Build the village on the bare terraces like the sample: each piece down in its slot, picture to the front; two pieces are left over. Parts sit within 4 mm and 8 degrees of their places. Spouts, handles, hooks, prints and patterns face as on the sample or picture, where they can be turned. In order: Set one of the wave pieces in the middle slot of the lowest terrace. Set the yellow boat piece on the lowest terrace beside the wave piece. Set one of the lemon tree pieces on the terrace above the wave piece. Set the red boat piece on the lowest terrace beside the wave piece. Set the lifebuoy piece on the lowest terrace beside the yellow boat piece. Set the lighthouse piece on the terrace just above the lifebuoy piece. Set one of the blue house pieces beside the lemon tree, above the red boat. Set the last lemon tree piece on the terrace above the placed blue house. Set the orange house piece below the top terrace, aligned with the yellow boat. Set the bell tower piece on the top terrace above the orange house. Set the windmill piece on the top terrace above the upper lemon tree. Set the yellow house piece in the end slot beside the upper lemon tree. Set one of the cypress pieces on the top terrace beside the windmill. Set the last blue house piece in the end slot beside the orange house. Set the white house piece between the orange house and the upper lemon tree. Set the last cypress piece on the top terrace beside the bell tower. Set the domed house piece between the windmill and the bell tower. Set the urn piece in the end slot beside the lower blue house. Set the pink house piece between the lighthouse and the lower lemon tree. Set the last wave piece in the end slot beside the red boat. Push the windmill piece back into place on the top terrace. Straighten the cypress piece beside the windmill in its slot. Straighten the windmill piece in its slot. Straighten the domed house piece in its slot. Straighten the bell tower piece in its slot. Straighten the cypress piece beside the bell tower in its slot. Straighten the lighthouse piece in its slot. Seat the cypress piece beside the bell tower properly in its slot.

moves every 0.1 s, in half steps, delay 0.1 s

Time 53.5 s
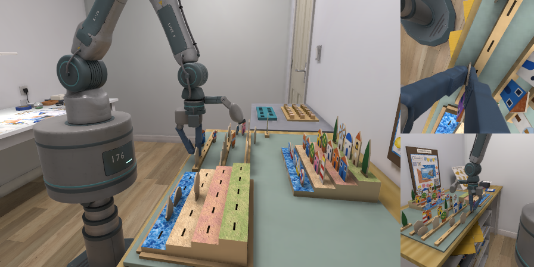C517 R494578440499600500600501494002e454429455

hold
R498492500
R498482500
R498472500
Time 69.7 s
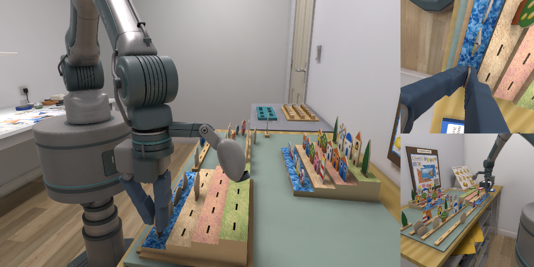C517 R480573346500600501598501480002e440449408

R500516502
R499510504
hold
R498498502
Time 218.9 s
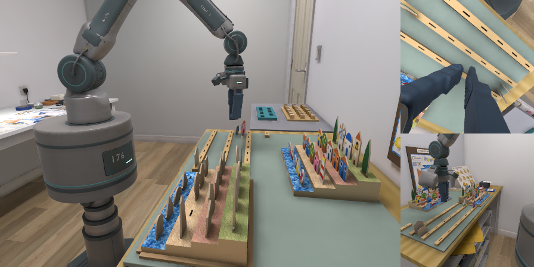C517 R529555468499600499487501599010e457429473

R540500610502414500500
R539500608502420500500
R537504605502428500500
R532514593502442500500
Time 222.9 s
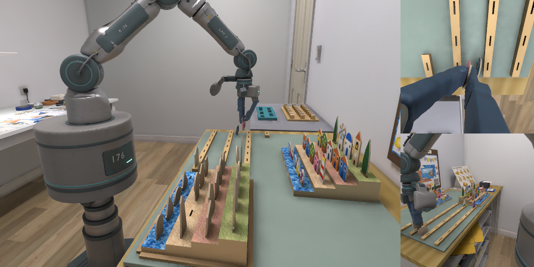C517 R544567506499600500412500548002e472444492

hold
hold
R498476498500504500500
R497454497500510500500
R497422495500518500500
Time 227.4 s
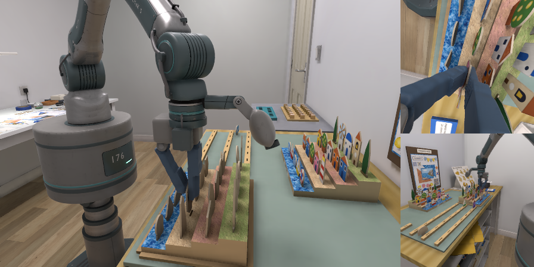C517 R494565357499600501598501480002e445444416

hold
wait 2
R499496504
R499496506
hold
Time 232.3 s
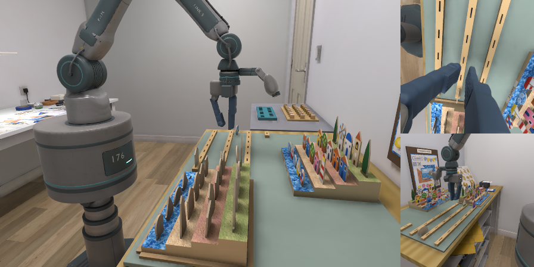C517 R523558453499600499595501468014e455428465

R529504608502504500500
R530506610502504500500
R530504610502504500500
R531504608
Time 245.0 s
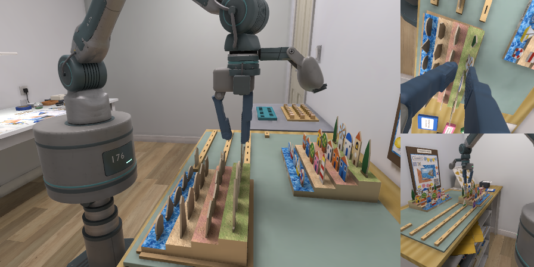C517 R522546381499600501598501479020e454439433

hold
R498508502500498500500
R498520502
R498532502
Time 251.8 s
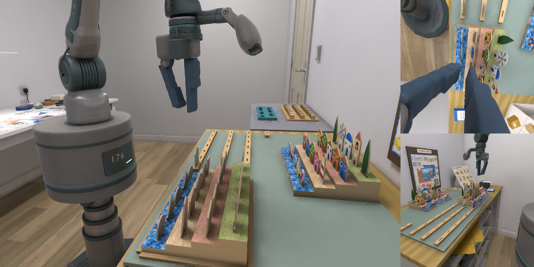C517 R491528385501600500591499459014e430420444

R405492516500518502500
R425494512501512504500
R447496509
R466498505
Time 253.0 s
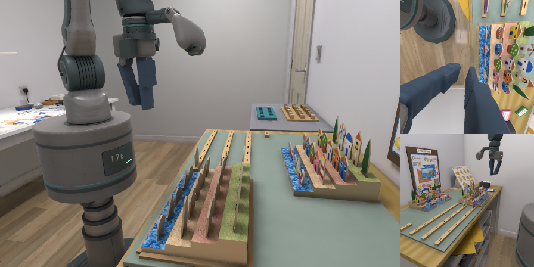C517 R471527388500600501586501448019e418414450

R595516513500484500500
R599516514500482500500
R601516513500480498500
R601516513500480498500
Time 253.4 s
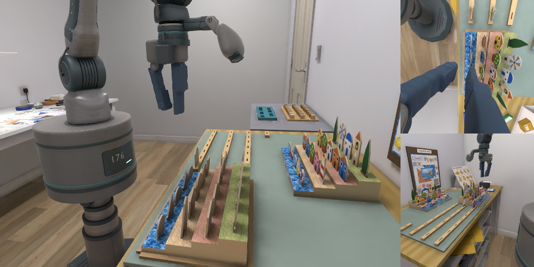C517 R489531390498600501590502457020e429419446

R601516513500480498500
R601516513500480498500
R599520512500482498500
R593524513500484498500
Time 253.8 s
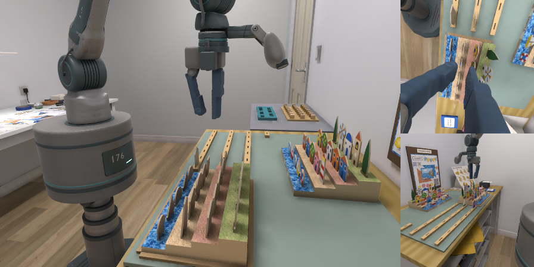C517 R510535393498600501596502470020e443426442

R578528510500488498500
R559530508500492498500
R534530505
R513526503
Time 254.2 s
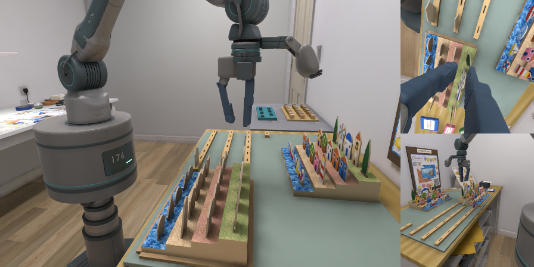C517 R526541395498600500598502479020e454435440

hold
R498504500
R498498500
hold
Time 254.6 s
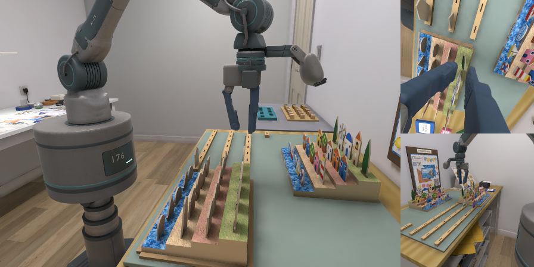C517 R528544395499600500598501479020e456437439

hold
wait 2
R496496501
hold
hold
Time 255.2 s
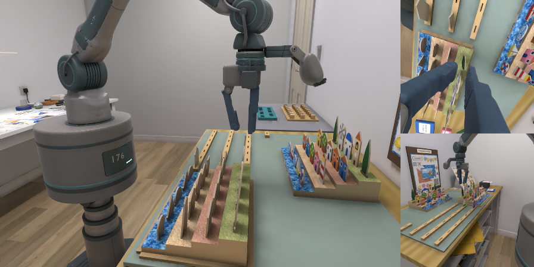C517 R528544395499600500598501479020e456437439

hold
R500510500
R500522502
R498538502
R497544503
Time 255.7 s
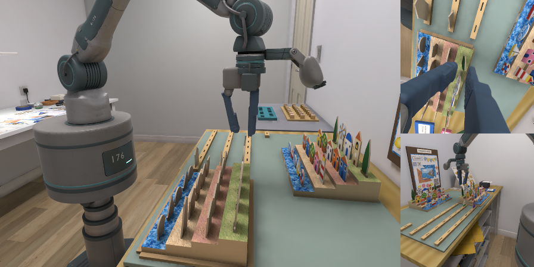C517 R528547395499600500598501479020e457438439

R494550501
R492550502500500498492
R488536502
R487518505500500500481
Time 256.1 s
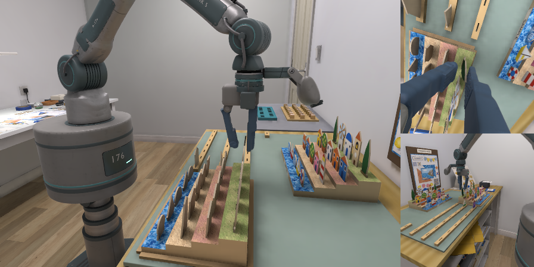C517 R527557395499600500598501479019e460441437

R487504505
R491500504
R497498503500500498500
R497498503
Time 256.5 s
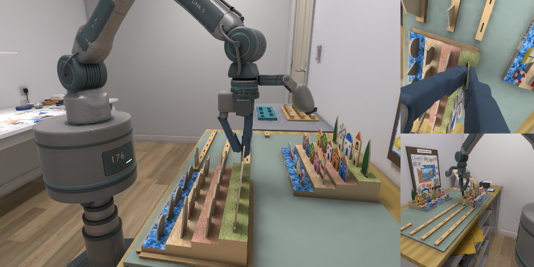C517 R525559395499600500598501480002e459441437

hold
hold
R498498500500500500510
hold
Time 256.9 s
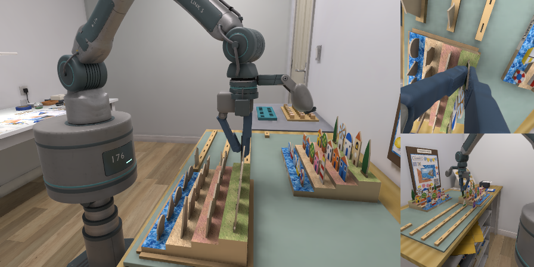C517 R525560395500600500598500480002e459440437

hold
hold
R500496502
R502496502500500500493
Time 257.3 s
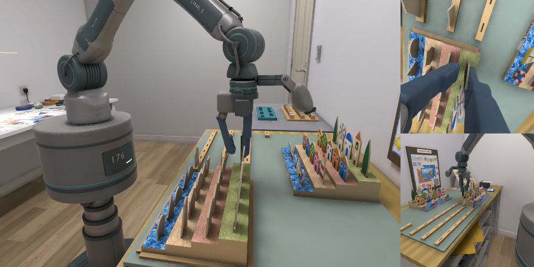C517 R525560395500600500598501480016e459441437

R500498502
hold
R498498500500500500506
hold
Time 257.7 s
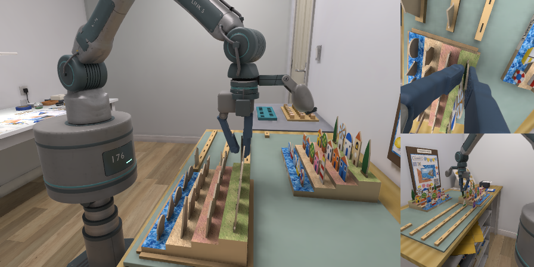C517 R525560395499600501598501480008e459441437

hold
hold
R498494502
R500480502
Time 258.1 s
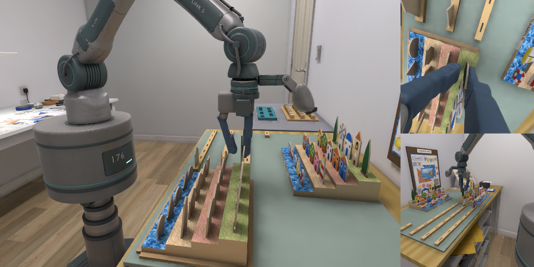C517 R525560395499600501598501480014e459441437

R502460502
R502426500
R501402496
R498410470
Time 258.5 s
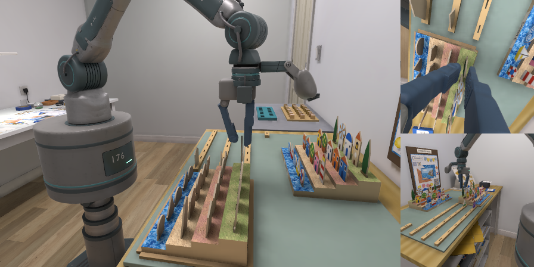C517 R526549395500600500598501480014e457438438

R494442442500500500506
R493488428
R493518438
R494534464
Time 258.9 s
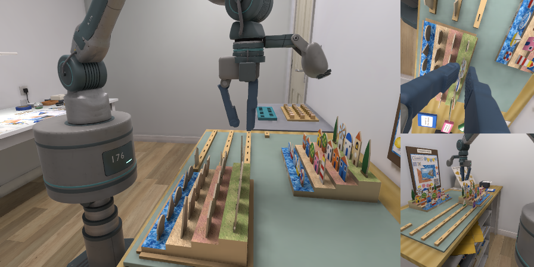C517 R525541384500600501598501480020e454437435

R497528486
R498516500
R498504502
hold
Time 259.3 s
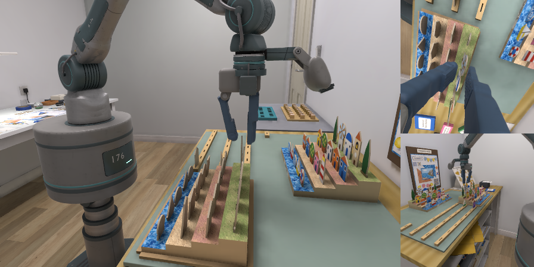C517 R525546380500600501598501480020e456441432

hold
R500508502
R500520502
R498532502
R497536503
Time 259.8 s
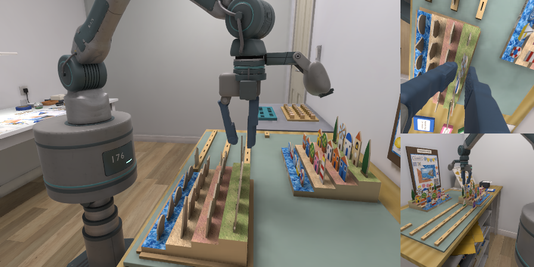C517 R525549380500600501598501480020e457442431

R495538503
R493538504500500500492
R489530504
R487518505500500500480
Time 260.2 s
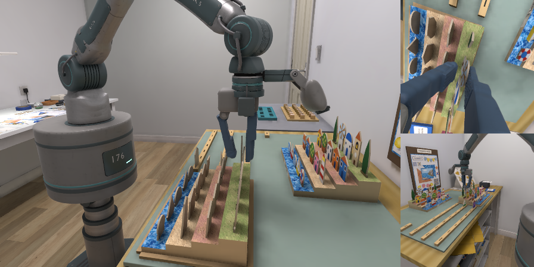C517 R524557381499600501598501480020e458444430

R487504505
R490498502
R496496501
hold
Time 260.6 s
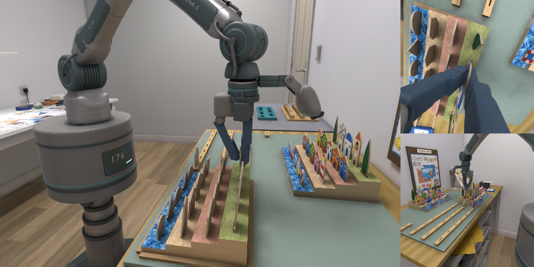C517 R522559381499600501598501480002e458444430

hold
R498498502
hold
hold
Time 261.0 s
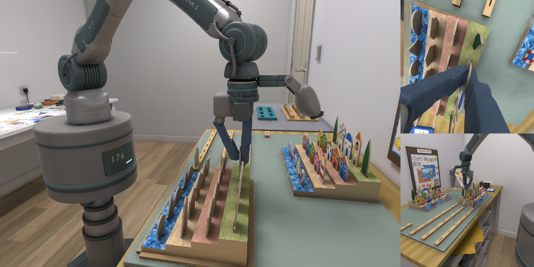C517 R522559381499600501598501480002e458444430

hold
R499498504
hold
hold
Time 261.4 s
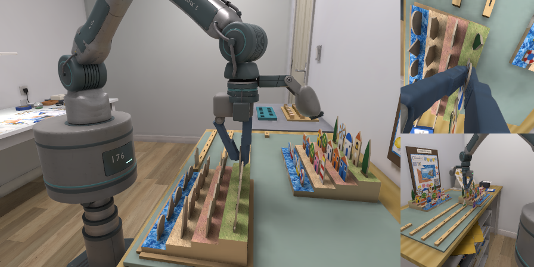C517 R522559381499600501598501480002e458444430

hold
R498498502500500500510
hold
R500498502
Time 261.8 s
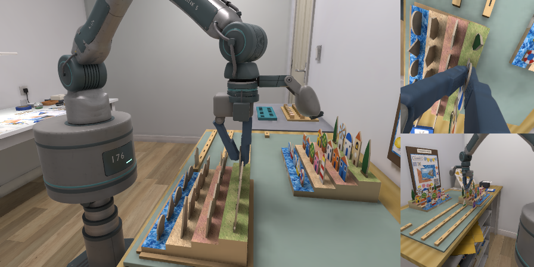C517 R522559381499600501598501480007e458444430

hold
R502496502
R500496502500500500493
hold
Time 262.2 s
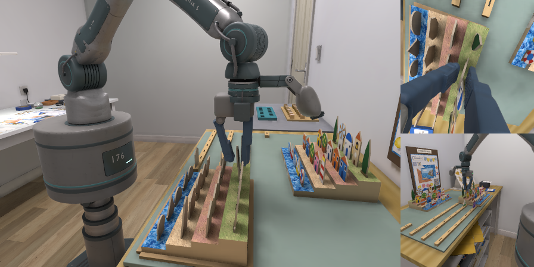C517 R523559381499600501598501480016e458444430

R498498500
R500490500500500500506
R502476502
R504450501
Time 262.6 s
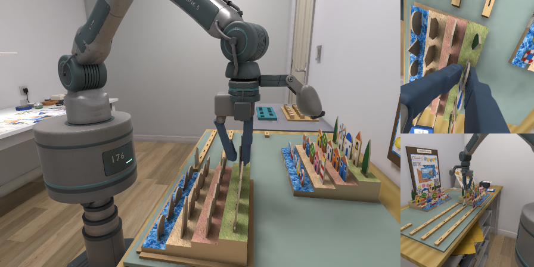C517 R523558381499600501598501480014e458444430

R502422502
R499416484
R494436454
R492476432500500500506
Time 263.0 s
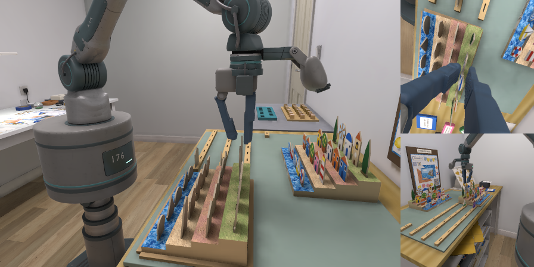C517 R523544379499600501598501480014e455440432

R491514430
R494534450
R497534476
R499522496
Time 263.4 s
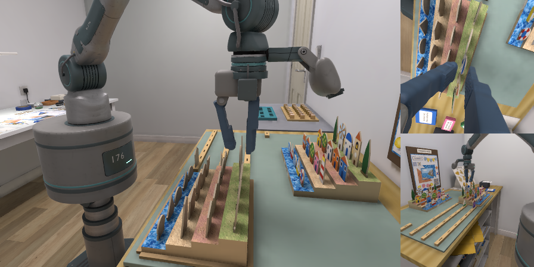C517 R522547367499600501598501480020e456446425

hold
R498500502
hold
hold
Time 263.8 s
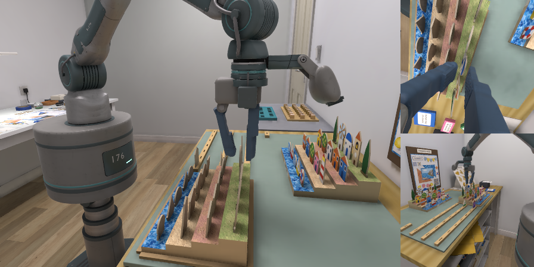C517 R522549366499600501598501480020e456447424

R499508504
R499518504
R497528505
R497532503
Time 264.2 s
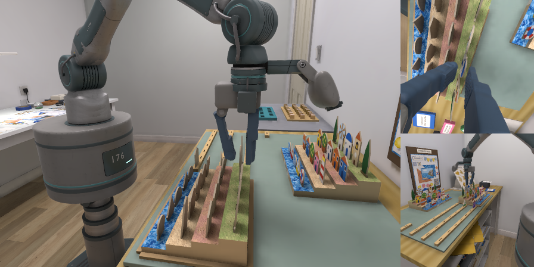C517 R522551367499600501598501480020e457448423

R495538503
R495536503498500500492
R491526504
R489514504500500498480
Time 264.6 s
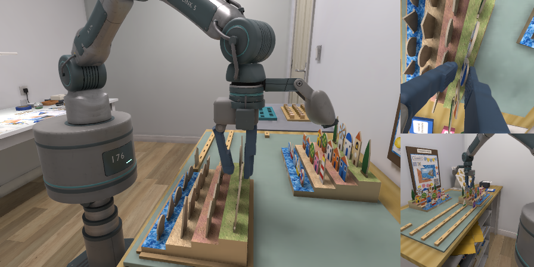C517 R521560367499600500598501480020e458451422

R486504503
R490500502
hold
hold
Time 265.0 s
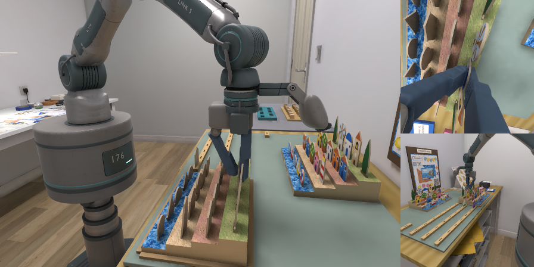C517 R519561367500600501598500480002e457450422

R498498502500500500510
R498498502500500500503
R498496502
R500484502
R504466501
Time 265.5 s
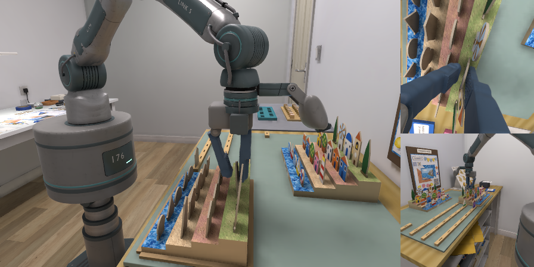C517 R519561367500600501598500479009e457450422

R504438501
R500418498
R497410476
R498420451500500500512
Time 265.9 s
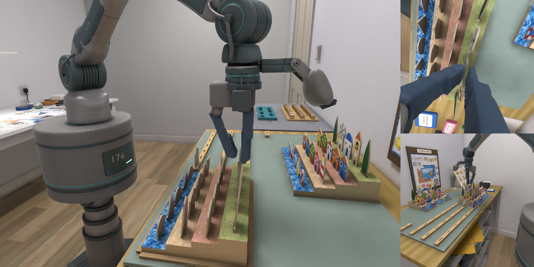C517 R520548366500600500598500480008e455446424

R498454433
R498486433
R497512456
R496520482
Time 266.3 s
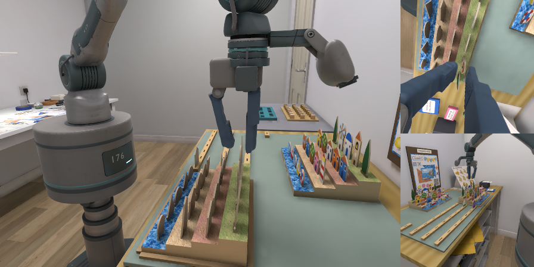C517 R520541353500600501598500480020e455450419

R498516500
hold
hold
hold
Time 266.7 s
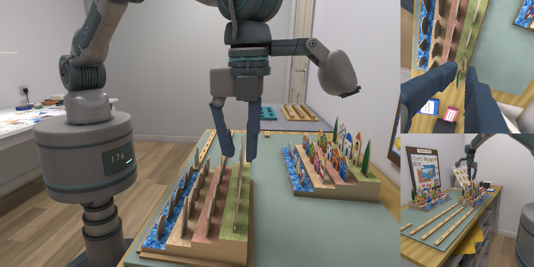C517 R520544352500600501598500480020e455453417

hold
R498508502
R498520502
R497534503498500502500
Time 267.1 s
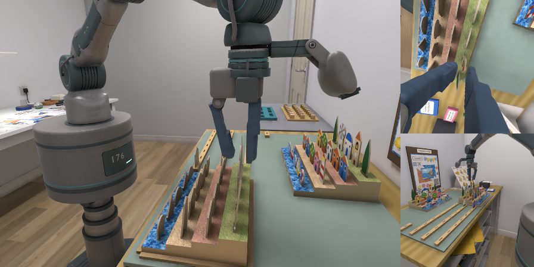C517 R520545352500600501598500480020e455453417

R497540503
R495544505
R493542504500500498492
R489530504
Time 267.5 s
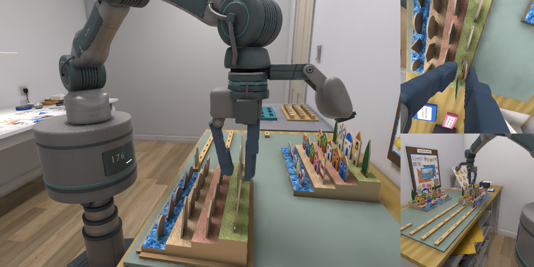C517 R519553352499600500598501480020e457455416

R487516505500500500480
R487504507
R491500504
R495498503
